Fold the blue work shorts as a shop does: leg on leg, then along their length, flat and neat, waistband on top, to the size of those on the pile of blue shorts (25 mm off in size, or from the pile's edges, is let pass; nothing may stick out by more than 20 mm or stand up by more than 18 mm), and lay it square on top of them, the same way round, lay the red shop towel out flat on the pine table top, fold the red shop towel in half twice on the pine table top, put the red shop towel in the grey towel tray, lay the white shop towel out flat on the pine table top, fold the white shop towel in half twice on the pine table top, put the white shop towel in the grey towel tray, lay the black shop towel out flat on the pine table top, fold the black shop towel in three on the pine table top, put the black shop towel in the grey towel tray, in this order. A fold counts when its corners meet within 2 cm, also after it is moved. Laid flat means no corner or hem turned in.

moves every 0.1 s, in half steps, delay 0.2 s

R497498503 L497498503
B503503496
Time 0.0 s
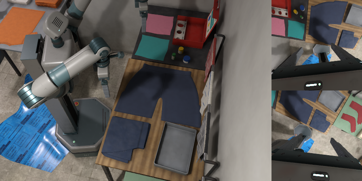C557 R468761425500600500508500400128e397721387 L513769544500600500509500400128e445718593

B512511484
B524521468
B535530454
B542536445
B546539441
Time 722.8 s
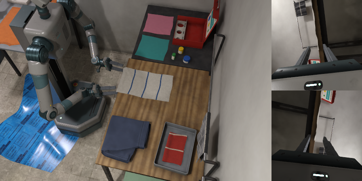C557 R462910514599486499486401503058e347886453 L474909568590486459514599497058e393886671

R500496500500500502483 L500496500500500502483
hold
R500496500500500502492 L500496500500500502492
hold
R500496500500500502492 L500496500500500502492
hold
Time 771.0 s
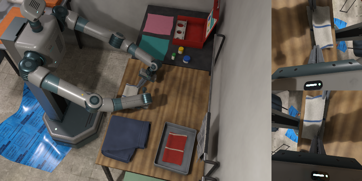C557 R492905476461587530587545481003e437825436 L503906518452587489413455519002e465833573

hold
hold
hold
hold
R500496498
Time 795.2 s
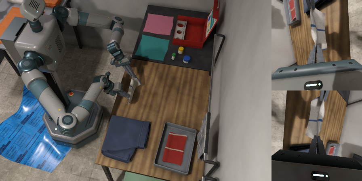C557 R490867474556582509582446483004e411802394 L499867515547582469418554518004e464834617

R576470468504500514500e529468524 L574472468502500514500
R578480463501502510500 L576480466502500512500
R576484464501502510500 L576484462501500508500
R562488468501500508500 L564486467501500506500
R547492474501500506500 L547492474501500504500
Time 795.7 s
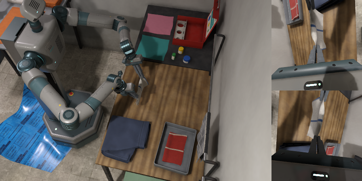C557 R506860467546588511588456481004e417795398 L515861508537588471412543519004e469825605

R526494484 L526494484500500502500
L511496494
hold
hold
hold
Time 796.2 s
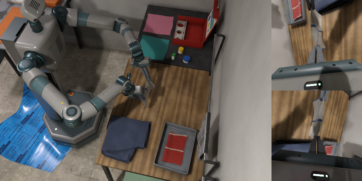C557 R514859463543589512589459481004e419795400 L523860504534589471411540519004e470823600

hold
hold
hold
R498498502 L496498503
hold
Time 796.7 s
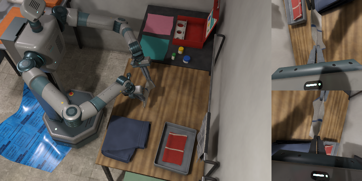C557 R514859463543589512589459481004e419795400 L523860504535589471411541519004e470823600

hold
hold
hold
hold
B501498500
B505493500
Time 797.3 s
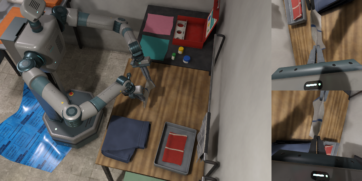C557 R514859463543589512589459481004e419795400 L523860504535589471411541519004e470823600

B512485500
B519476500
R501504492502500502500 B524468500
B529461500
B534455500
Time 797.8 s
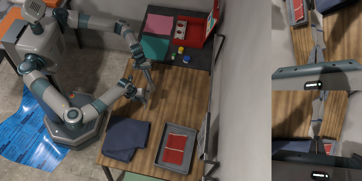C557 R519859453543589511589459481004e424795390 L528860494535589471411541519004e475823590

B537450500
R498496500 B540446500
B542444499
B543443499
B542443500
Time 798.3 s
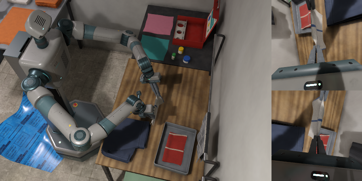C557 R532859423543589512589460481004e437795361 L541860464535589471411541519004e488823560

B542444500
B540446500
B537450499
B533456500
B529462500
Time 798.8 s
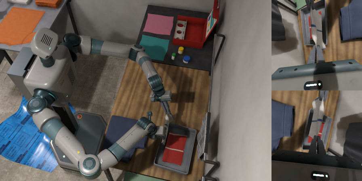C557 R547859390543590512589460480004e451795328 L556860431534589471411541519004e503823528

B524468500
B518476500
B512484500
hold
hold
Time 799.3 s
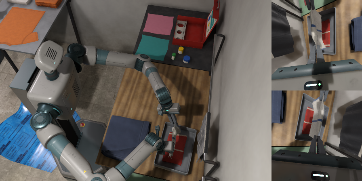C557 R555860373543590512589460480004e459795311 L564860414534589471411541520004e511823511

hold
hold
hold
hold
hold
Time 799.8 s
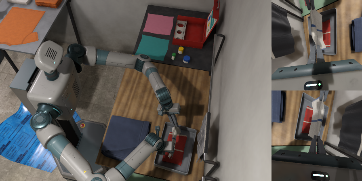C557 R554859373543590512589460481004e460795311 L564860415535589471411541519004e511823510

hold
hold
hold
hold
hold
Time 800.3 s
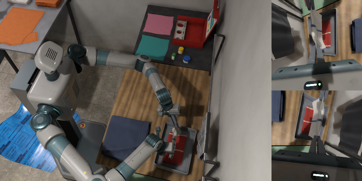C557 R554859373543589512589460481004e460795311 L564860414535589471411541519004e511823510

hold
hold
hold
R504500501 L504500501
R510504503500502500500 L514504502500502500500
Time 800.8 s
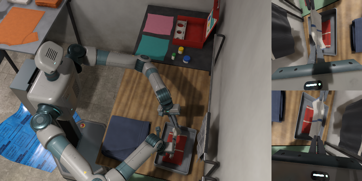C557 R555859373543589512589460481004e460795311 L564860414534589471411541519004e511823510

R521508503500504500500 L527508502
R527512504 L534510501500504500500
R531514504500504500500 L538512501500504500500
R531514504500504500500 L540514501500506500500
R531514502500506498500 L539514503
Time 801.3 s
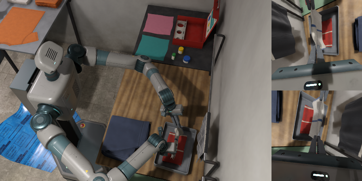C557 R559861373543590511589460479004e462796314 L569862414534589470411540521004e511823509

R531516502500506498500 L538514501500506498500
R531518502498506498500 L538516501
R532520500498506500500 L538518499500506498500
R532522500500506500500 L536522497
R532524496500506500500 L536524495500506498500
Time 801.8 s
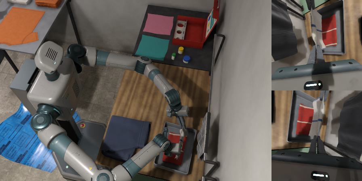C557 R566865373544589509588459476004e466799318 L578865414533589469412541525004e512822506

R529526494500504498500 L531526494
R529528492 L529528492
R527532492 L527530494500500498500
R525534493500500498500 L526532495
R520534495499500496500 L518536496499500496500
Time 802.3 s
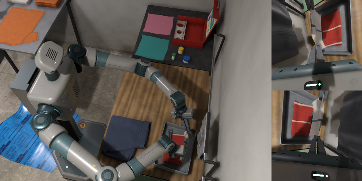C557 R573872372544589508587459473004e469803323 L585871412532589468413541527004e511823501

R510538497 L510540497
R500540500499500496500e501524508 L500542500497500496500
R490538503497500494500e498520502 L492538503497500494500
R479532507497500494500 L481532507497498494500
R469526510497500494500 L469524510497500494500
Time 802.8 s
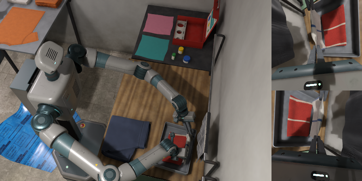C557 R575880371546588508586457474004e470807324 L588880412534588468414543527004e510827499

R461520511499500494500 L463518513499500494500
R459518512 L459518514499500494500
R461520513499500496500 L461522513499500494500
R463524511499500496500 L463524511
R467528510 L465528513497500496500
